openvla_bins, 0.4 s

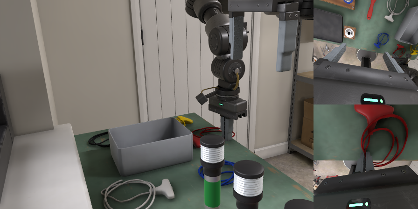R 212 95 918, 6 94 32, -55 -24 80, 4. L 166 -78 500, 6 94 32, -34 -28 90, 110. Camera 409, -6 -94 -32

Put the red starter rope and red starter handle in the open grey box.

122 96 119 128 128 128 1 128 128 128 128 128 128 255
